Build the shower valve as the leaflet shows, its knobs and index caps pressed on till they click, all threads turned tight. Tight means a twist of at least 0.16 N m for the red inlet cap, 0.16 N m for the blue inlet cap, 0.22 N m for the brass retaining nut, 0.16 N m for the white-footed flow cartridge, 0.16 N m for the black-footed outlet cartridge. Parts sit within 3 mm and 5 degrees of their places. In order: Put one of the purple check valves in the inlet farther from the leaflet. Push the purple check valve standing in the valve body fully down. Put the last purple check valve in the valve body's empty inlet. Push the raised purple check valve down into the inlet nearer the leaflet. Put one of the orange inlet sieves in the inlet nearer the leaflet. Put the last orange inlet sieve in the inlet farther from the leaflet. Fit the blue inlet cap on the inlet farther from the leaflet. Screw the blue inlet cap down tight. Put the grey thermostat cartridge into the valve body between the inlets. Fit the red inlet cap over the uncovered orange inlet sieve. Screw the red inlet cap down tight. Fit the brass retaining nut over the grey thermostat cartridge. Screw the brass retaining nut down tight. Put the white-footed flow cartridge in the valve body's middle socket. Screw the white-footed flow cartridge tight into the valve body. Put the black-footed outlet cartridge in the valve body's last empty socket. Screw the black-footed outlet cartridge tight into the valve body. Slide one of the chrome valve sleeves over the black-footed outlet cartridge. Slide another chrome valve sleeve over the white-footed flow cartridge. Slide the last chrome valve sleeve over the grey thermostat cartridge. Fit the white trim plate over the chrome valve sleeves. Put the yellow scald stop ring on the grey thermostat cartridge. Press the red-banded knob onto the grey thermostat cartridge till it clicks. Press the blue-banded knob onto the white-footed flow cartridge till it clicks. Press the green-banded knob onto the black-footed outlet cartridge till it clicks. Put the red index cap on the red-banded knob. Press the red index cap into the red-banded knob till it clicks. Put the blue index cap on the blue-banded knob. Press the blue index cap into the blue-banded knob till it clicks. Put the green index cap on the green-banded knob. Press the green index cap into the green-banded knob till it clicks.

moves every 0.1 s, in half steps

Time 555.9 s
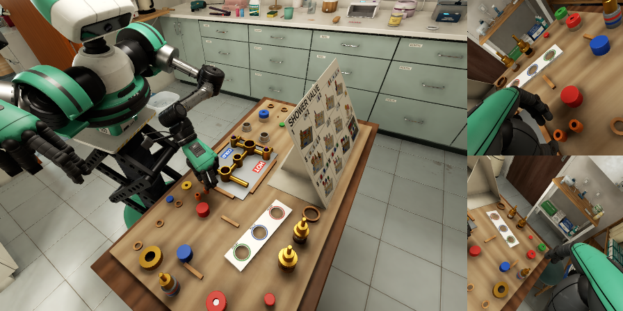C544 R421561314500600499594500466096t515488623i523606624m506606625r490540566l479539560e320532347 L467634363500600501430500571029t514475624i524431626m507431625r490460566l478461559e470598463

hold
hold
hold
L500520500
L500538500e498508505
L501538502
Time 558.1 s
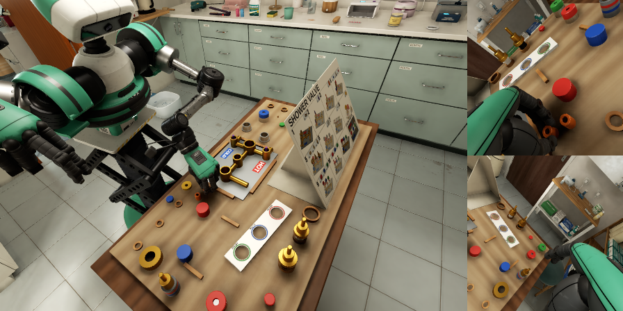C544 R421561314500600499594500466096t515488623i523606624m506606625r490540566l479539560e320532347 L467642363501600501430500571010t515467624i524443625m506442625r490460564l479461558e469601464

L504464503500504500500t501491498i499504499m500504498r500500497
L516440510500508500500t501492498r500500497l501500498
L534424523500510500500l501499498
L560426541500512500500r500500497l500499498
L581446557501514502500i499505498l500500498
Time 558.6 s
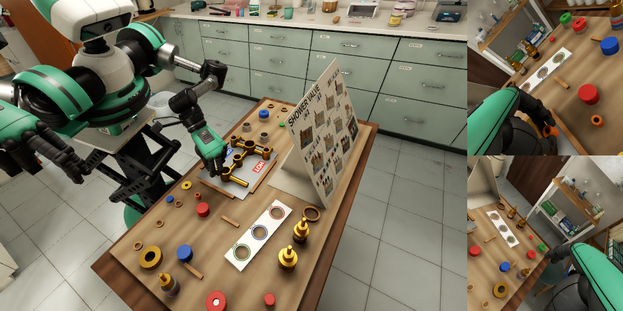C544 R421561314500600499594500466096t515488623i523606624m506606625r490540566l479539560e320532347 L476625369501600501436500577010t515467624i524443626m506442625r490460560l479460554e474595469

L598468566501516502500t501491497r500499497l500500498e523480578
L603486568500518500500l500499498e517484581
L606494569500520500500t501490497m500505498l500499498
L604498570498518501500t501489497i499506498r499499499
L600500567498518501500l500499499
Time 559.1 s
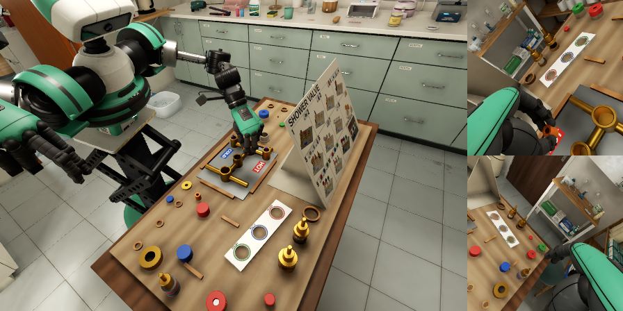C544 R421561314500600499594500466096t515488623i523606624m506606625r490540566l479539560e320532347 L504622388500600500450500586009t515467624i524443625m507442625r490459557l479459552e477592489

L590504561500516500500r500499499
L573508550500514500500
L552514536500510500500
L531514520t502489497m499506498r500499499
L513508507
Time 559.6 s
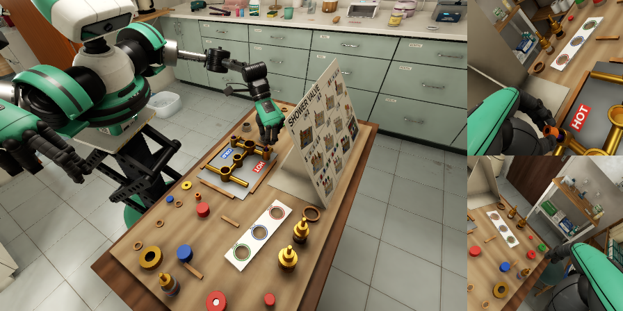C544 R421561314500600499594500466096t515488623i523606624m506606625r490540566l479539560e320532347 L519625398499600500458500591009t515467624i525444625m506442625r490458556l478458551e477592496

hold
hold
hold
L499502503
L499508503
L501514502
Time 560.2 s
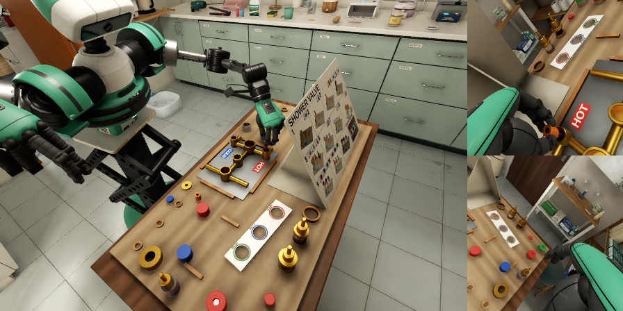C544 R421561314500600499594500466096t515488623i523606624m506606625r490540566l479539560e320532347 L519626398500600500458500591009t515466624i525443625m506442625r490457556l478458551e477592496

L500516500
L500520500
L500522500
L500522500
L500518500
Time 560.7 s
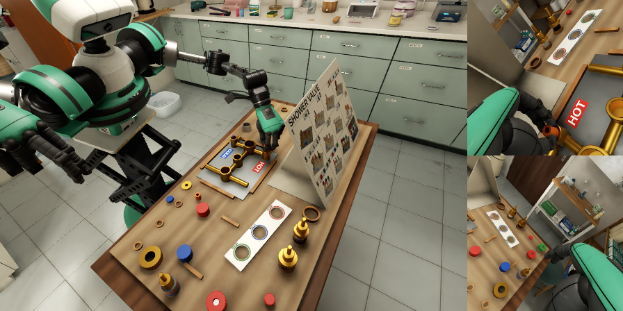C544 R421561314500600499594500466096t515488623i523606624m506606625r490540566l479539560e320532347 L519631398500600500458500591009t515466624i525443625m506442625r490457556l478458551e476595496

L498512501
hold
hold
Lt501495499i499503499m500502499
L500500500501502502500t500501500i500501500m500501500
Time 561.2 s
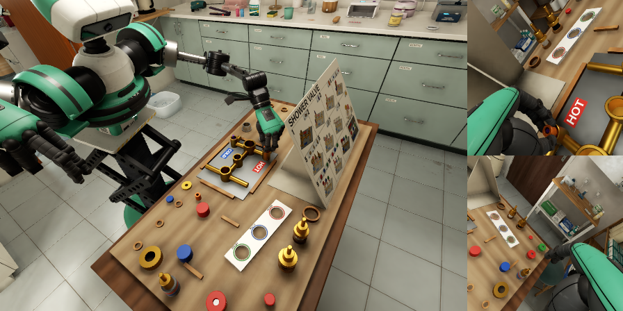C544 R421561314500600499594500466096t515488623i523606624m506606625r490540566l479539560e320532347 L519632398500600500458500591009t515467624i524443625m506442625r490457556l478458551e476595496

Li500499500m500499500
L501500502500502500500t500501500i500498500m500498500
Lt500501500i500497500m500497500
L498498501500502500500t500502500i500497500m500497500
L493478495500504500500t500508500i500488500m500489500r500500503l500502502
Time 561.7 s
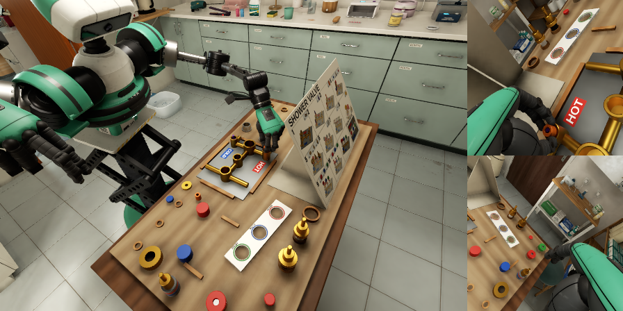C544 R421561314500600499594500466096t515488623i523606624m506606625r490540566l479539560e320532347 L519632398499600500459499591016t514470624i525440625m506439625r490457556l478458551e476595496

L482458487500508500500t500506500i499490500m500488500r500501504l501502503e508480494
L452464464500522500500i499493500m500493500r500502507l501502506e507482483
L421482444500538500500m501499500
L401498432500546500500r499500503l500501503
L399506431500546500500r500500502l500500502
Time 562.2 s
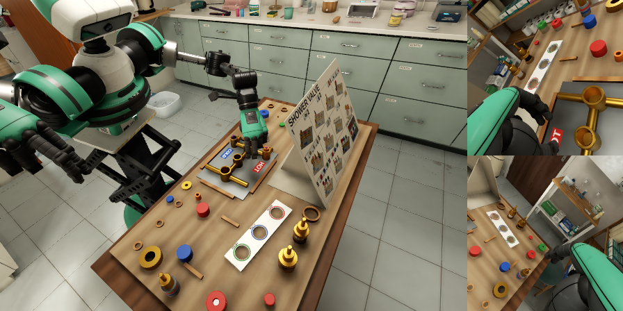C544 R421561314500600499594500466096t515488623i523606624m506606625r490540566l479539560e320532347 L501626385499600501487499599030t514475624i524431625m507430625r490459563l479461557e477593490

L400510430498548501500m500501500r500500502l500500502
L400510430498548501500
L400510430500546500500r500500502
L399510431500546500500r500501501
L404512433500546500500e480500427
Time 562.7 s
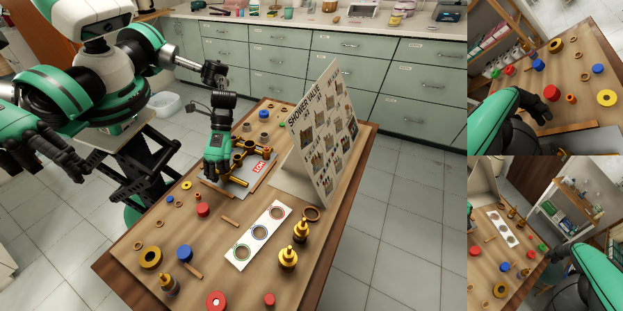C544 R421561314500600499594500466096t515488623i523606624m506606625r490540566l479539560e320532347 L474629367500600501530500595029t514475624i524431625m506431625r490460566l479461559e474596472

L411516438498542501500e477500431
L432518452497532499500
L454522468500520500500
L476514485500510500500
hold
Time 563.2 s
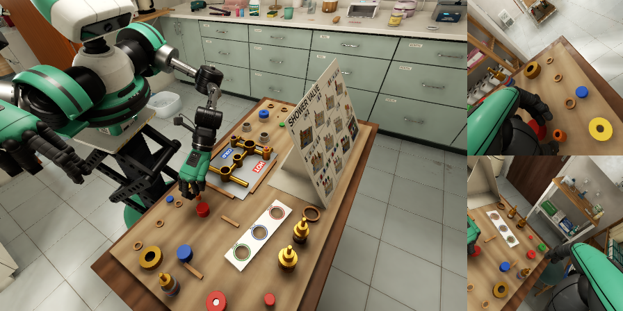C544 R421561314500600499594500466096t515488623i523606624m506606625r490540566l479539560e320532347 L461634357500600501550499587029t514475624i524431625m506431625r490460566l479461559e469596459

hold
hold
L500518500
L500536500
L500538500
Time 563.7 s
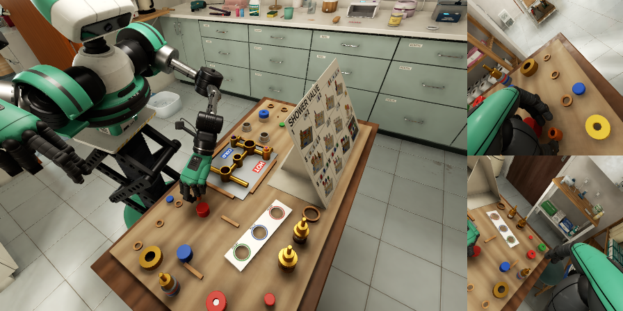C544 R421561314500600499594500466096t515488623i523606624m506606625r490540566l479539560e320532347 L461639357500600500550500587029t514475624i524431625m506431625r490460566l479461559e468598459

L500526500
hold
L500502500
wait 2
Lt501497500i500503500m500503500
Lt501495500i500505500m500505500
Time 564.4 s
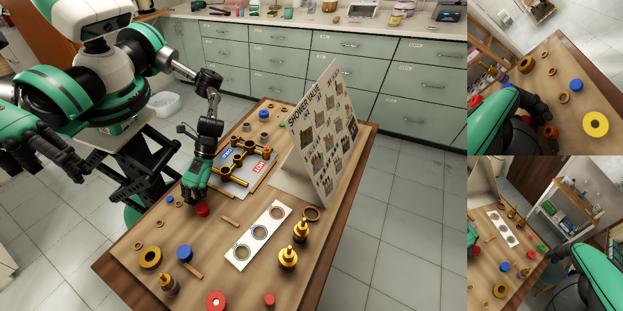C544 R421561314500600499594500466096t515488623i523606624m506606625r490540566l479539560e320532347 L461641357500600500550500587028t515475624i524431625m506432625r490460566l479461559e468600459

Li500505500m500505500
Lt500496500i500506500m500505500
Lt500496500i500505500m500505500
Lt500496500i500506500m500505500
Lt500496500i500506500m500505500
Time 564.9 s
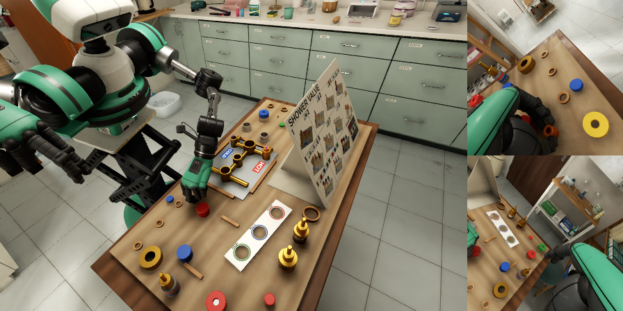C544 R421561314500600499594500466096t515488623i523606624m506606625r490540566l479539560e320532347 L461641357500600500550500587013t515468624i524440626m506440626r490460566l479461559e468600459

Lt499500500i500506500m500506500
Lt500497499i499502499m500501499
Lt501492497i499502498m500502498r500499499l500500499
Lt501486496i499503498m499503497r500500497l501500497
Li499505498
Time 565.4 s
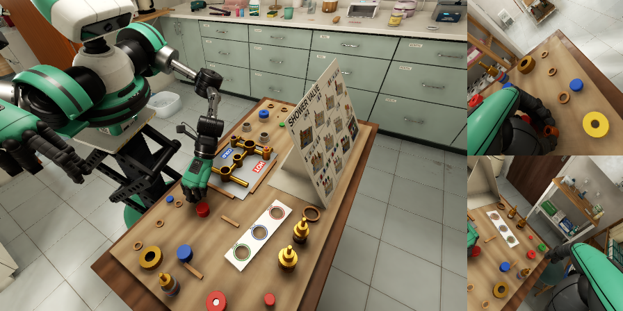C544 R421561314500600499594500466096t515488623i523606624m506606625r490540566l479539560e320532347 L461641357500600500550500587010t516466624i524442625m506441625r490460565l479461558e468600459

L502498504t501490497m500505498r500500497
L505482513500492500500i499506498r500500497l501500498
L512464528500482500500t500491497l500500498
L528454558500470500500r500500497l500500498
L542456584500462500500r500500497l500500498e534488595
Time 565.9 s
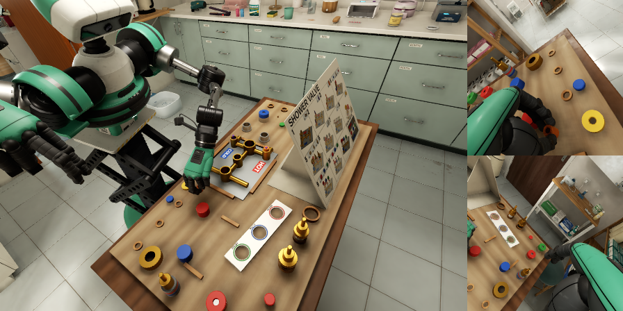C544 R421561314500600499594500466096t515488623i523606624m506606625r490540566l479539560e320532347 L464635363500600500539500592009t515466624i524442625m507441625r490460560l479461554e471599467

L548458601500456500500
L551458606501454502500r500499498l500499498
L552460608501452502500
L553462610501452502500
L553466610503450501500r499499499l500499499
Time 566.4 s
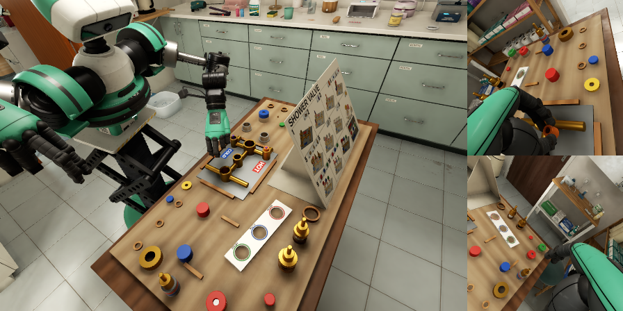C544 R421561314500600499594500466096t515488623i523606624m506606625r490540566l479539560e320532347 L477624391500600499497501600009t515466624i524442625m507441625r491459558l479460552e475596497

L553468610503450501500e486474602
L550480605503454501500e478476597
L544496592502460499500r500499499l500499499e474484584
L530520561503472501500e476496558
L518530534501486502500
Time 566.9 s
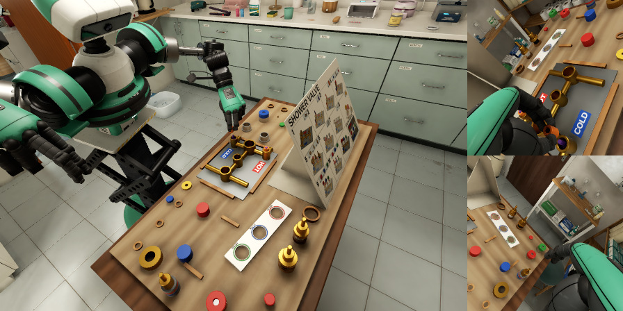C544 R421561314500600499594500466096t515488623i523606624m506606625r490540566l479539560e320532347 L489621416500600500460500592009t515466624i524442625m507441625r490458556l478458551e470592520

L506522512500494500500
L502510504502498499500
hold
hold
L500510500
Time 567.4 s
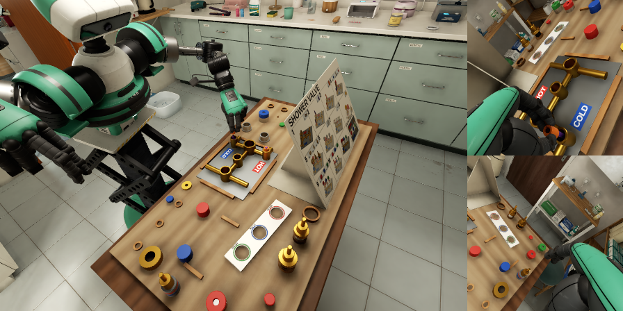C544 R421561314500600499594500466096t515488623i523606624m506606625r490540566l479539560e320531347 L490624418500600500458499591009t515466624i524442625m507441625r490458556l478458551e469592522

L500520500
L500526500
L498526501
L498526501
L501522502
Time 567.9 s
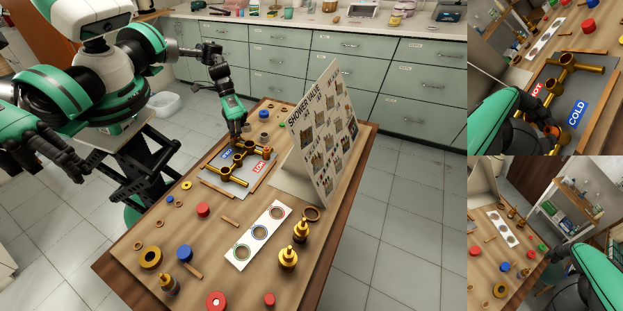C544 R421561314500600499594500466096t515488623i523606624m506606625r490540566l479539560e320531347 L490630417500600500458500591009t515466624i524442625m507441625r490458556l478458551e467594522

L499514503
hold
hold
hold
R512524501500486500500t500503501i500494501m500497500e505532466 L500500500t501493498i499504499m499505498r500499500
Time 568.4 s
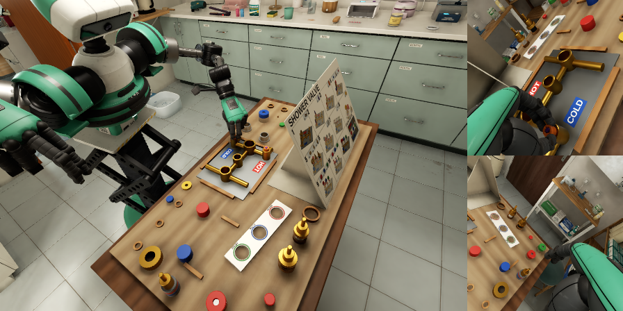C544 R421561314500600499594500466096t515488623i523606624m506606625r490540566l479539560e320531347 L490632418500600501458499591009t515466624i524442625m507441625r490458556l478458551e467595523

R528554497500470500500t500508501i500489501m500492500e513552439 Lt500498499i500501499m500502499
R544584493500456500500t500512501i501486501m500488500 L500500500500502500500t500501500i500499500m500499500r500501500
R554600495500446500500t500512500i501488500m500488500 Lt500501500r500501500
R557612497500440500500t500511500i500489500m500488500 Lt500502500i500498500m500498500
R559614496500438500500t500512500i500489500m500488500 L500496500t500502500i500497500m500497500
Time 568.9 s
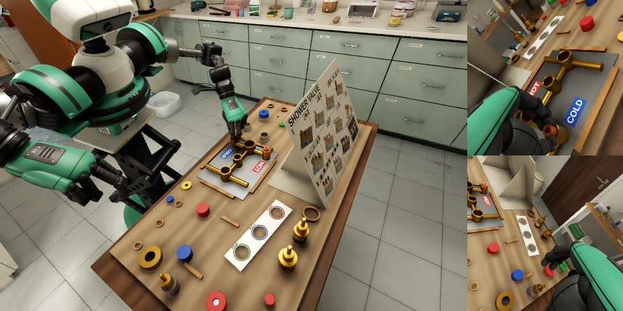C544 R431580313500600500600501501074t515501624i524589626m506593625r490540566l479539560e328547329 L490632418500600500459500591012t515467624i524441625m506440625r490458556l478458550e467595523

R559614496500438500500t500513500i500495500m500488500 L505476502t500506500i500492500m500493500r500500501l500501501
R559614496500440500500t500505500i500495500m500495500 L516452505t500511501i499486500m500487500r500502503l500501503
R558614495499440498500t500504500i500496500m500495500 L546444519t500515501i499484500m500485500r500501506l501503504
R556614495499440498500t500499500i500499500m500499500 L576446533t500511500r500501504l501502505
R555612496499442498500t500506500i500498500m500496500r500500499l500500499 L595450543t500506500i500495500m500495500r500500503
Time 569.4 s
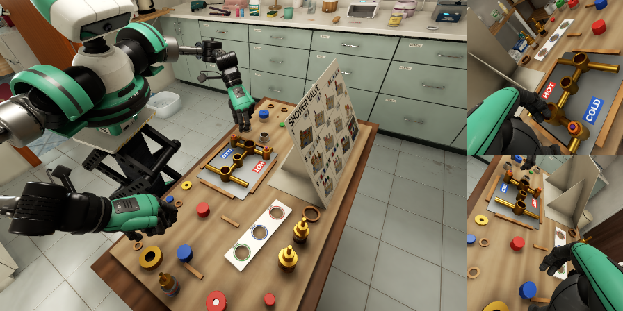C544 R446611312499600500584501554051t515513624i524579626m506580625r490540566l479539560e350569314 L496623420500600500459500591041t515481625i524425625m506425625r490460560l478461554e468591523

R551604498499448498500t500501500i500499500m500498500 L602454544r500500502
R538586500500460500500t500504500i500497500m500497500 L605458545r500500502l500500502
R525562500500474500500t499500500i500499500m501500500 L605460545r500500502
R511532499497488499500t499500500m500501500 L603458546r500500502l500500502
R502508499497496499500t500499500i500501500m500501500r500500501l501500501 L600460545r500500502e518474475
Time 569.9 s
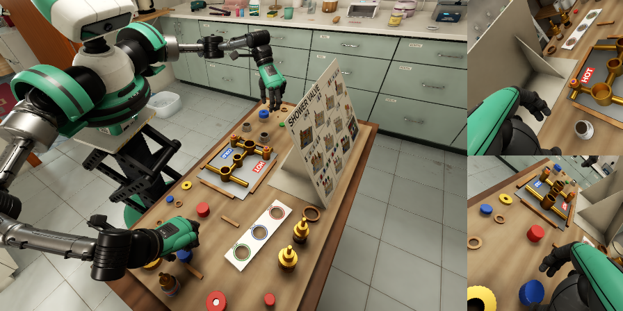C544 R456635311499600500558501581046t515516624i524577626m506578625r490540566l478539559e367586313 L527610433499600500459500591047t515484625i524422625m506422625r490460564l478461558e471586520

L587464538499498498500r500500502l501500502
L570470531
L541484517
L514494506
hold
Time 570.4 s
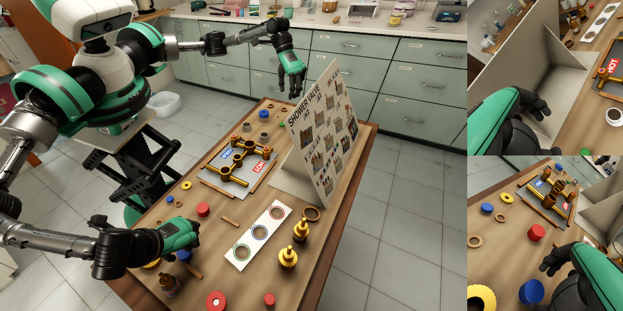C544 R456635311499600499558501582047t515515624i524578626m506578625r490540567l479539560e367586313 L542604440499600499458500591047t515484625i524422625m506422625r490460566l479461560e474582515

hold
hold
hold
R501504497
R500510496499502498500
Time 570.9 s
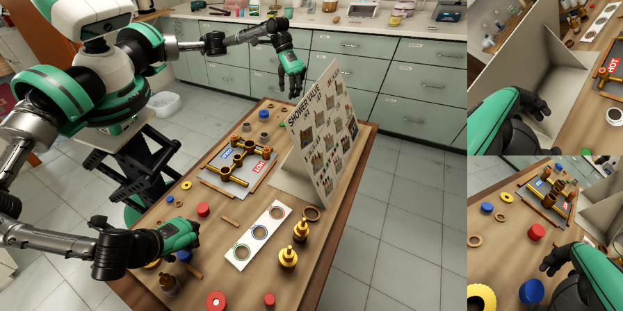C544 R456635311499600499558501582047t515515624i524578626m506578625r490540567l479539560e367586313 L542604440500600500458500591047t515484625i524422625m506422625r490460566l479461560e474582515

R501522497
R500532500
R500532500
R500524500
R500512500
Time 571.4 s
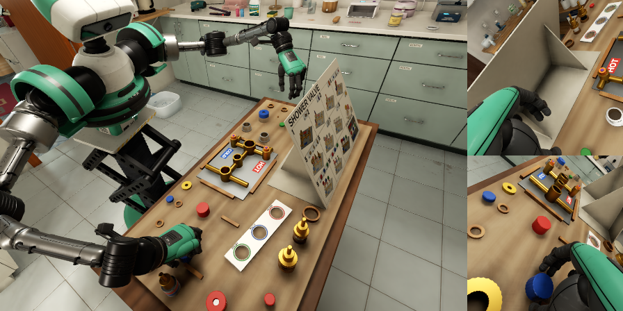C544 R456642311500600499558501581047t515515624i524578626m506578625r490540567l479539560e367588313 L542604440500600500458500591047t515484625i524422625m506422625r490460566l479461560e474582515

R498504501
hold
hold
Rt500503500i500497500m500497500
Rt500505500i500494500m500495500
Rt500505500m500495500
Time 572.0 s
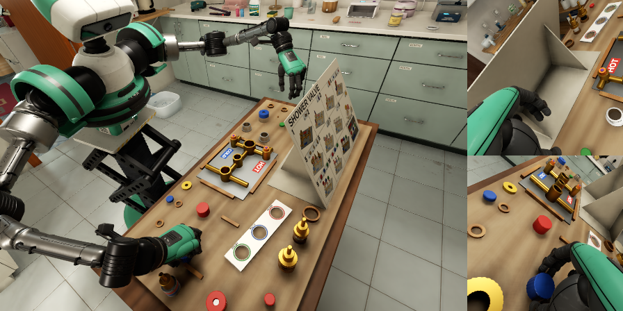C544 R456642311500600499558501581040t515519624i524573626m506574625r490540567l479539560e367588313 L542604440500600500458500591047t515484625i524422625m506422625r490460566l479461560e474582515

Rt500505500i500494500m500495500
Rt500504500i500494500m500495500
Rt500504500i500494500m500495500
Rt500499500i500499500m500495500
Rt500502499i500497499m500499499
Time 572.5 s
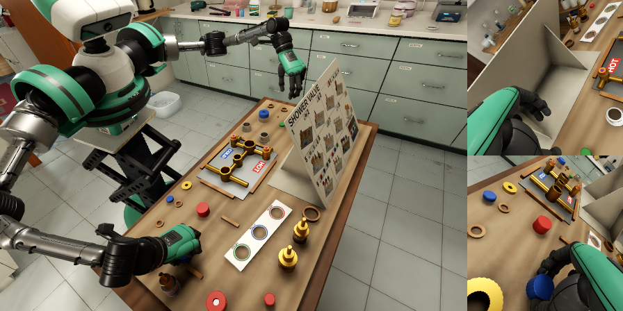C544 R456642311500600499558501581032t515521625i524569626m506569626r490540567l479539560e367588313 L542604440500600500458500591047t515484625i524422625m506422625r490460566l479461560e474582515

Rt501510498i499494498m500497498r500500498l500500498
Rt501519496i499491498m500494498r500500497l500500497
R500496500t502520495i498490497m500492497r500500497
R502478504500496500500i498489497r500500497l501500497
R504458512500488500500t502519495i498488497m500490497r500500497
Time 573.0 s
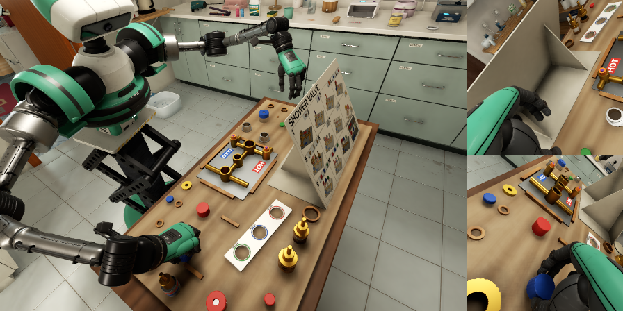C544 R457640311500600499557501582029t515524624i524568625m506568625r490540563l479539556e367588313 L542604440500600500458500591047t515484625i524422625m506422625r490460566l479461560e474582515

R513454543500476500500r500500497l501501498
R524460576500464500500t501520495r500500497l500500498
R531468599500454500500l500500498
R534474609500448500500t501521495r500501497l500500498
R534478613500448500500t502522494l500501498
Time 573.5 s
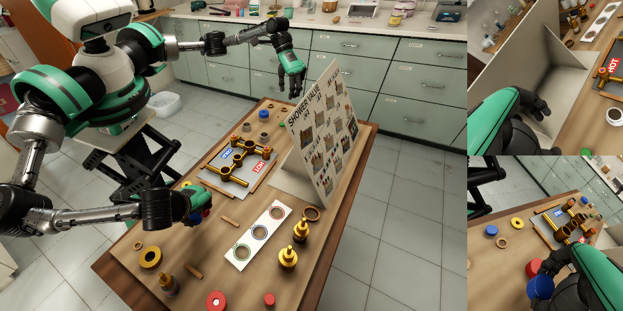C544 R463631331500600499526501596029t515523624i524567625m507568625r490540559l479540553e379592315 L542604440500600500458500591047t515484625i524422625m506422625r490460566l479461560e474582515

R534478613500448500500
R534480613500448500500r500501498l500501499
R534480613500448500500
R534480613500448500500
R534480613500448500500r499501499l500501499e598492553
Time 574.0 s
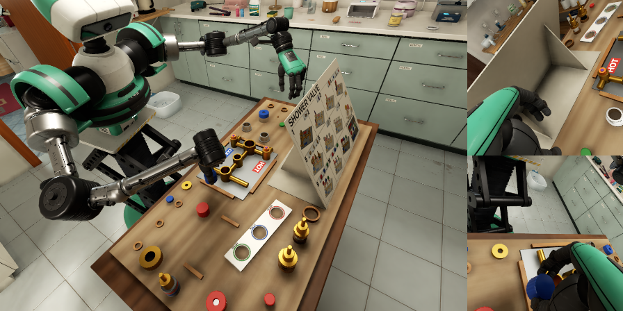C544 R474626364500600499473501596029t515524624i524568625m507568625r490541556l478541552e403597325 L542604440500600500458500591047t515484625i524422625m506422625r490460566l479461560e474582515

R534480613500448500500e594472555
R534478613500448500500e591454558
R534480613502448499500e590444568
R533482611502448499500e584444578
R533482611500448500500e581440595
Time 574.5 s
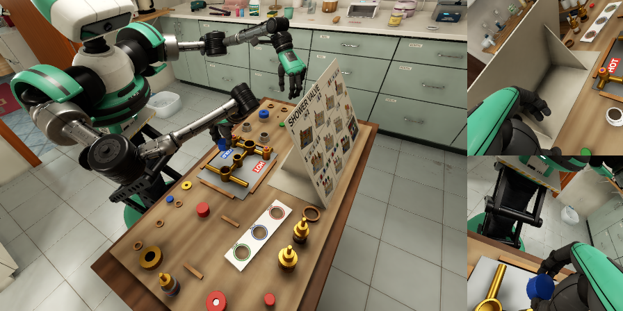C544 R483621394500600500431500573029t515524624i524568625m507568625r490542556l478542551e428585342 L542604440500600500458500591047t515484625i524422625m506422625r490460566l479461560e474582515

R533488611500448500500e573436611
R530500601501452497500e557448614
R525516586501460497500e541468609
R515528555500474500500e524486580
R509532527500488500500e510502545
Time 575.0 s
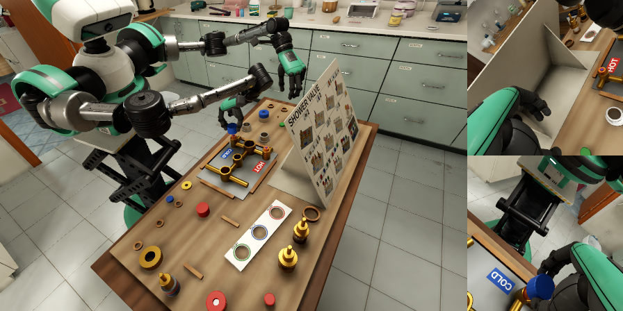C544 R490624415500600499410500545029t515524624i524568625m507568625r490542556l478542551e441574370 L542604440500600500458500591047t515484625i524422625m506422625r490460566l479461560e474582515

R505522509501496497500
hold
hold
R499498498500500500500
hold
R500500500
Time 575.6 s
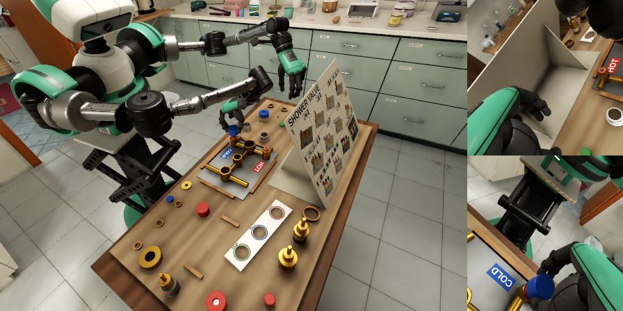C544 R490626416501600500410501543029t515524624i524568625m507568625r490542556l478542551e441575372 L542604440500600500458500591047t515484625i524422625m506422625r490460566l479461560e474582515

R498504501
R496508500
R496510497
R499514498
R500518500
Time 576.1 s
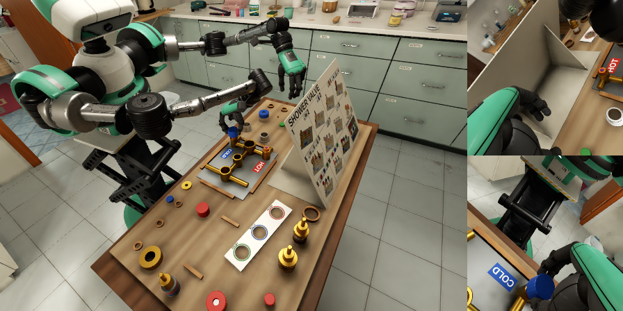C544 R490628416501600500410501544029t515524624i524568625m507568625r490542556l478542551e441576371 L542604440500600500458500591047t515484625i524422625m506422625r490460566l479461560e474582515

R498518501
R498516501
R500514500
R500510500
hold
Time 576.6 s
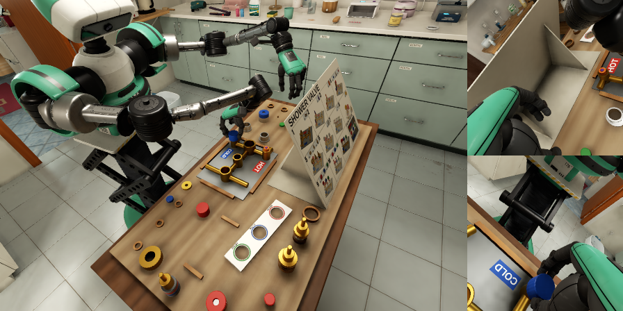C544 R490632416501600500410501543029t515524624i524567625m507568625r490542556l478542551e441578372 L542604440500600500458500591047t515484625i524422625m506422625r490460566l479461560e474582515

hold
R500502500500542500500
R500502500500582500500e477510413
R498502501500600500500
R498502501500602500500e454506395
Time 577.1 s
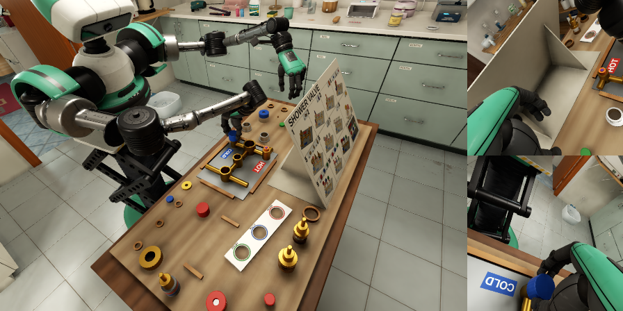C544 R490633416501600499432502573029t515524624i524567625m507568625r490542556l478542551e437580358 L542604440500600500458500591047t515484625i524422625m506422625r490460566l479461560e474582515

R500502500502604499500
R500502500502604499500
R498502501502604499500e452480426
R499502503502602499500
R499502503502594499500
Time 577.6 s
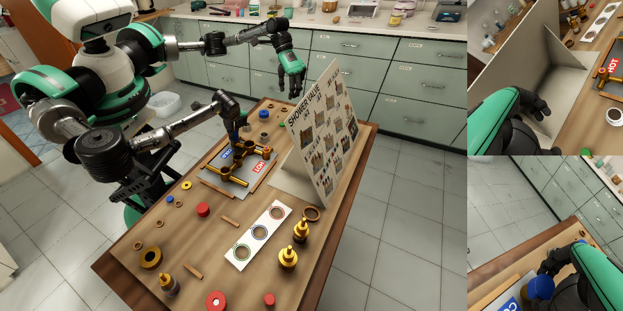C544 R490633416501600498528502596029t515523624i524567625m507568625r490542556l478542551e425576337 L542604440500600500458500591047t515484625i524422625m506422625r490460566l479461560e474582515

R499502503502586499500
R498502501502582499500
R498502501502584499500
R499500503500586500500
R499500503500592500500t504521494m499490496r500501500
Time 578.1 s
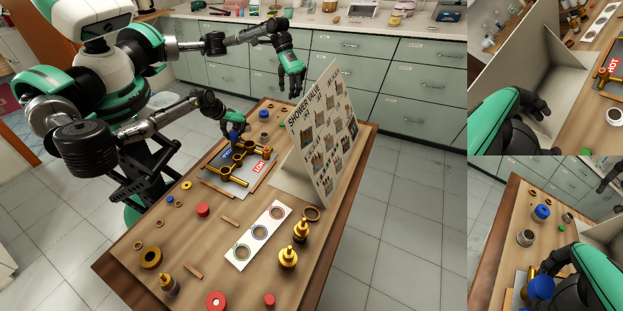C544 R490632416500600499587500549029t514524624i524567625m507568625r490542556l478542551e423568335 L542604440500600500458500591047t515484625i524422625m506422625r490460566l479461560e474582515

R501502502502600499500
R501500502502604499500
R501500502500602500500
R501500502500602500500e547508577
R501500502498602501500
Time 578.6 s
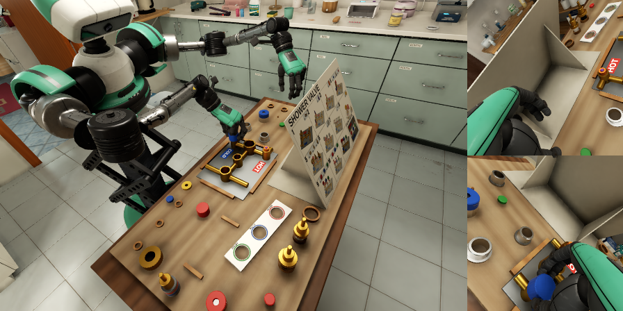C544 R490632416500600501592501461029t514523624i524567625m506568625r490543556l478542551e433571349 L542604440500600500458500591047t515484625i524422625m506422625r490460566l479461560e474582515

R501500502498604501500
R499500503500604500500e534508586
R501500502499602498500e527498583
R501500502498592501500
R499500503498556501500
